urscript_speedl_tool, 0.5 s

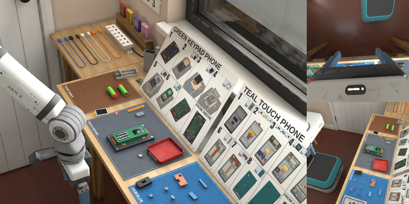R -190 933 853, 0 100 0, -48 0 88, 110. Camera 1133, 1 60 80, 100 -1 0

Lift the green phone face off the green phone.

speedl(in_tool([-0.039, 0.044, 0.010, -0.01, 0.02, 0.00]), a=5)
rq_move(109)
